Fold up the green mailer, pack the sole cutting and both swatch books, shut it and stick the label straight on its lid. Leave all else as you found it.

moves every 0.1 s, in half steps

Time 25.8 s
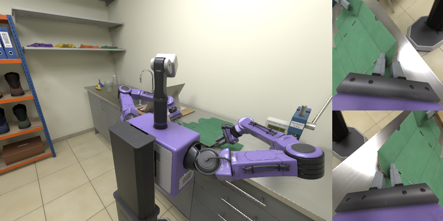C522 R583635447448576538500455589018e610581343 L531635494543576451411545492018e427574508

R516508498450604590500 L500508515407394545500e468526497
R509506500442612584500 L500506509412388553500e467512490
R502504505431600575500 L505504504420400564500e497484492
R501504513423580567500 L512504503427420573500
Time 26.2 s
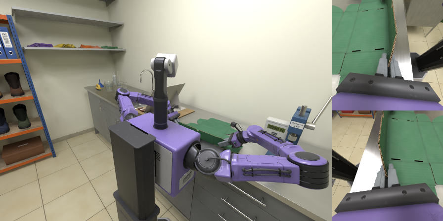C522 R586636446439562549561496579008e609584338 L530636497555562444427504432009e422577508

R503504519418560563500e506458561 L517506505433440580500e572440505
R508506521414548559500e508454582 L520506509436452581500
R507506520414538552500e507458595 L518506508441462581500
R505506518418530548500e502456601 L517504505447470577497
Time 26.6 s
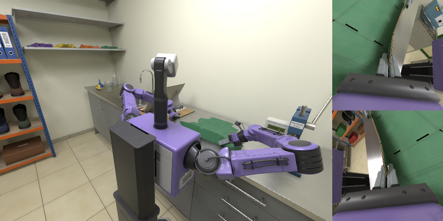C522 R587637449432562540573548548007e610577348 L532637499547562437459452423007e434569509

R503504514439520535500e496460585 L514504502461480559500
R500502509466510518500e494470554 L509502500479492533500
R494500499513494490500 L499500493510508487500
R485496489557478464500 L489496484539522445500
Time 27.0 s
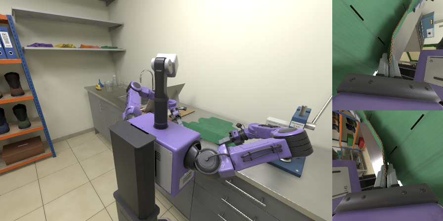C522 R588637451427561531568567529007e609573357 L534637500539561431478433429006e443566509

R479494482590464443500 L483494479562536416500
R478494480601452433500e495552391 L482494477574548404500e382560490
R482494486598438429500 L489494480577562407500e406566496
R488496493586432433500 L496496485572570418500
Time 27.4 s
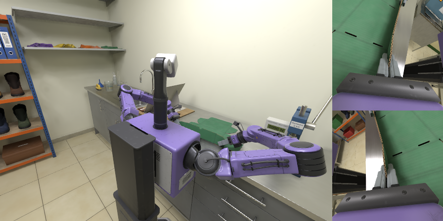C522 R586637447438562547572521567007e609579342 L531637497553562443441479422006e426573508

R489498500559444449500 L500498491553556442500
L501500492531534468500
R491500500514484487500
hold
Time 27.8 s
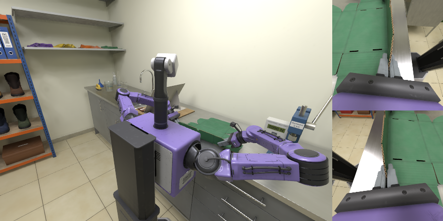C522 R586636447440563549555488583007e609582339 L530637497555563445423512437006e422578508

hold
hold
R503508503501474461505 L505504504539524501505
R512512507498452423500 L508510512574548506500
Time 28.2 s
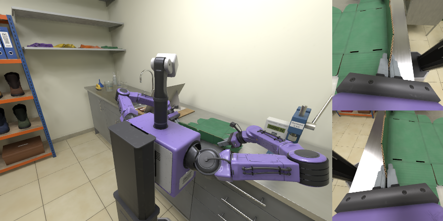C522 R586636447440563549554487583007e609581339 L530636496555563445423513438006e423577508

R517510516490432398500e489406591 L514508517600568515500
R520502524481424394500e477390614 L522502520604576526500
R515496531479422393500e464390624 L530494515605578528500e630380452
R508492536481418394497e451398618 L536492511604582526497e626392441
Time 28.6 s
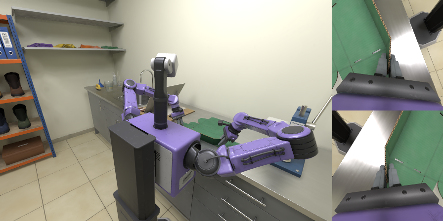C522 R588638450471592525504475597012e606566355 L533638499528592473404525486011e439559504

R500490539491412396500e448418600 L540492502602588516500e606414437
R493488543499404402500e452438580 L542490494597596507500e583432438
R484490543506392411497e466460553 L544492484590608499500e556454452
R473494543510382422500e482480531 L545494476581616494500e531472468
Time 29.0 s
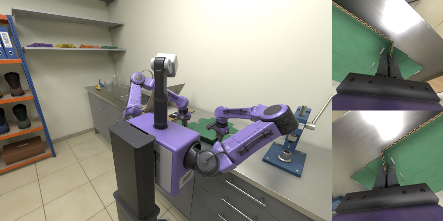C522 R587636456513597520446490584008e599555368 L540636499518597515411510545008e454547495

R464500539511374433500e502504510 L544498464569626493500e507494494
R457508534509368443500e520524493 L538504458557632494500e488516519
R449514526503364453500e535544480 L528508451546636500500e472538540
R449518517498366464500e542554473 L520514450537632505500e465550550
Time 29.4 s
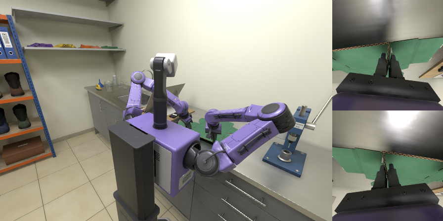C522 R581635462526589538406514531012e599555370 L546636493537588529461487591015e455547495

R463516510497396477497e539552471 L511512464525602507500e468548545
R481510503500440491496 L503508482512560503494
R509502495503504508500 L494502508493494497497
R527496492506562522507 L490496528478436495510
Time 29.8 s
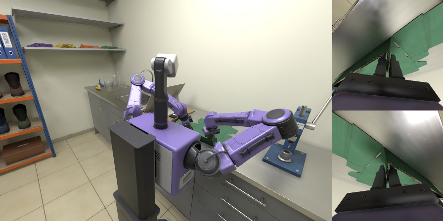C522 R576637463519587545404525492013e602560368 L548637489543587523499475597013e452551499

R542494488503604534500e476466516 L484494543467396496500e521468467
R547494481500622541514e472464520 L478494545459378500515e524466465
R544492473498626545500e474470509 L470492544455374498500e513474471
R539484469497618547500e480476496 L466484538452380499500e499482478
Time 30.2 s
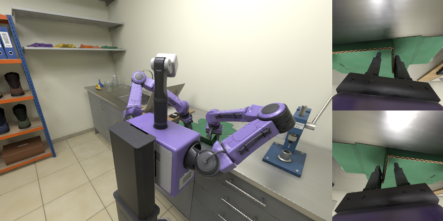C522 R583636461525592532413506550036e598555370 L544636496529592527442494581036e456546494

R534458478491588542500e490486489 L475456533458412506500e487496494
R535432494484550537508 L491432535463450515508
R556430522480514531500 L518430558469486517500
R582444546482494527506 L541446585471508518506
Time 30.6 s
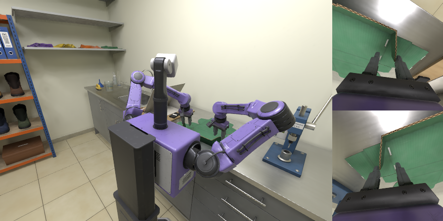C522 R588629458516597519438495578044e597553369 L541629500517597518416505554044e454546494

R608468568483482525500e523546569 L560468613474518515500e562556549
R623486577486478522504e523560588 L571486629476522511504e583568549
R622508577489476521500e519570597 L569508628480522511500e592576544
R610528567490480518500e512574599 L562530614483520508500
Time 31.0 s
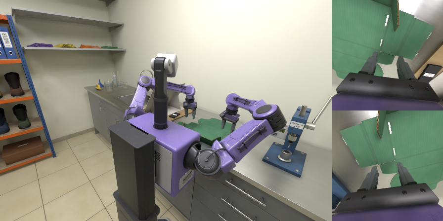C522 R607624470500600509431493572054e600561382 L552624520509600500422507562054e466555502

R581566550494484513500e511574581 L544566584489516506500
R554594532e512568558 L528594556492510503500
R530584517499494502500e511550531 L516582529
L507550514
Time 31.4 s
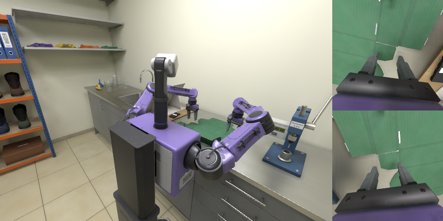C522 R618636477493600505426491567054e602572393 L557636531506600493426509567054e476566506

hold
hold
R498500499
L500502500
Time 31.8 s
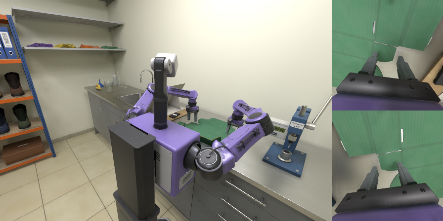C522 R618638477493600506426491567054e602573393 L558638532506600494426509567054e477568507

hold
hold
R494518493500504500500 L501518498501504498500
R492534488500506500500 L501534498501508498500
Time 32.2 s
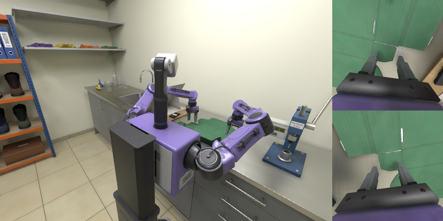C522 R618638477493600506426491567054e602573393 L558638532507600494426509567054e477568507

R492542488500506500500 L501542498
R494536493 L502536501
R494524499 L504522495
R491512507 L508512492
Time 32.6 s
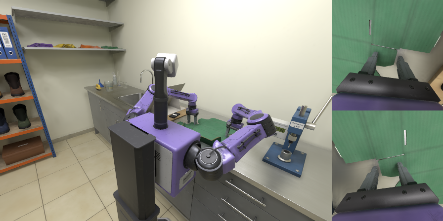C522 R617644476494600506428491569054e603574392 L558644532507600494428509569054e477570508

R487504510 L509504489
R486502512 L512502488
L511502490
R495500507 L509500493500500500500
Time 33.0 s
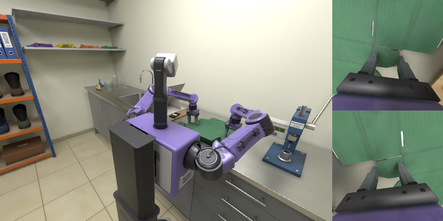C522 R616645477494600505428492569055e602574393 L559645531506600495428508569055e479570507

R495492507498500499500 L507492494501500503500
R495484507495500496500 L508484492505500504500
R492474509491500490500 L508474491509500510500
R487466510485500485500 L509468489515500515500
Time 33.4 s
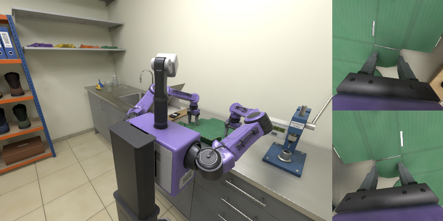C522 R616643477497600502428496569055e601573395 L559643531503600498428504569055e480568506

R484464513480500481500 L513464484520500519500
R486466513480500481500e463486545 L515466485520500519500
R500478500497500497500 L501478498503500503500
R515496485517500516500 L485496515483500484500e452510531
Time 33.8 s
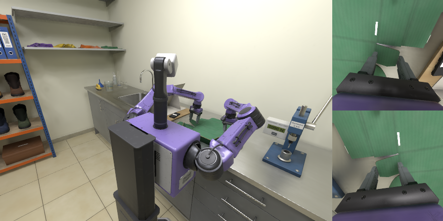C522 R614638478507599493428510569055e596570401 L560638529492599507428489569054e487565500

R521522481535500535500 L481522520465500465500
R515538485541500542500 L484538517459500458500
R508536492533500534500 L492534508469500467500
R503524497520500519500 L498522504481500479500
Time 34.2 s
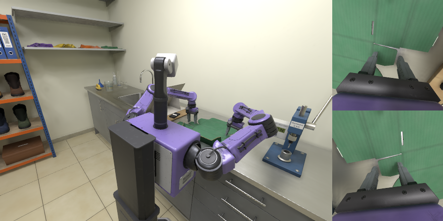C522 R617642476488599511429484569054e605574389 L558642532511599489429516568054e475570509

L499508502
hold
hold
hold
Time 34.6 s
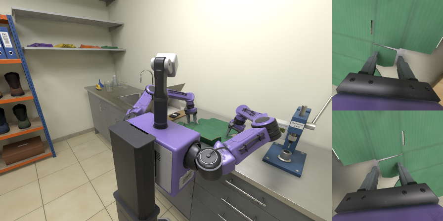C522 R617643476485598514429479568054e606576387 L558643532515598486430521568054e473572510

R497500503502500501489 L503502497500500500489
R493496506505500504500 L507500494496500498500
R491480507515500515500 L508484491486500487500
R488464508526500526500 L509464489474500475500
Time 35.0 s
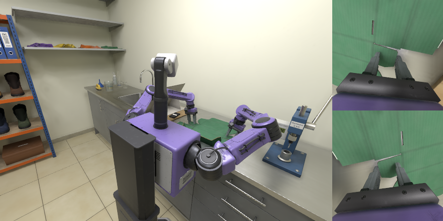C522 R617643476483597517430476567044e606576386 L558643532517597484430523567043e473572510

R484452513533500534500 L513450484465500465500
R479448517535500535500e521528457 L518446479464500463500
R474450524532500531500 L524450475469500467500
R474456526526500526500 L526454474474500474500
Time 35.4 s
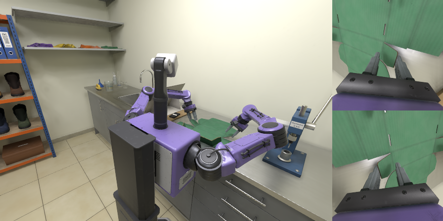C522 R614635478466588533436453561043e609579380 L561635529534588468436547561043e466575513

R469462532 L533462469485500485500
R463472536506500507500 L537474464493500495500
R458490541495500496500 L542492459505500504500
R461508540488500488500 L538510462512500512500e544488484
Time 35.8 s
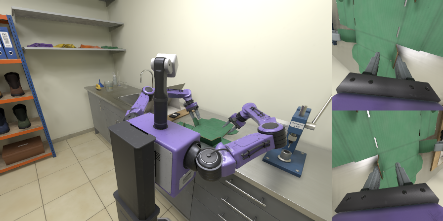C522 R609630483461584537439446558043e609579382 L566630524539584463439554558043e468575513

R469526530480500481500 L531526470520500519500
R483534519474498475493 L516534483525500528493
R508538492458496475500 L492538508523504543500
R528534471450492479487 L471534527520508550486
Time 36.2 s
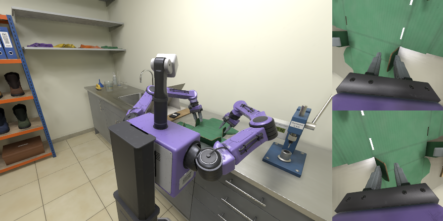C522 R605634487471592525433462564036e604576391 L569635521526593472433538564036e477572509

R530522465466492488500 L465522531510510533500
R522508470494490499486e509508489 L472510520501512507487
R508498475518480514500e531522453 L474496509486520481500
R500490476530470526500 L475490498474530469497
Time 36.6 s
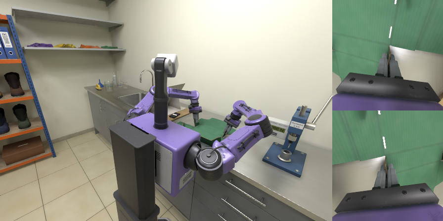C522 R609637482473595514429471564008e603577393 L565638524514595473434529569008e479573508

R496486474536458522500 L474486495476540464500
R496488474538452512500 L475490493487550464500
R496490474540442502500 L474492495500558461500
R495492472544436493500 L471492492508566456497e441530525
